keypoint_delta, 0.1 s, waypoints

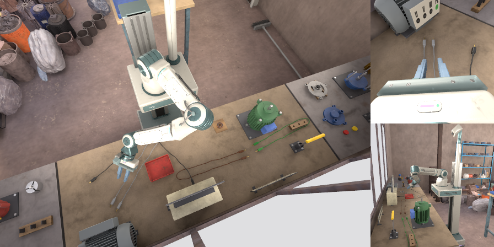R -304 959 111, -30 64 -70, -92 -1 39, 28. Base. Camera 1044, 2 92 40, 100 -2 0

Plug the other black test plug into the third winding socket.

R434510493468500507476500521 B500500499
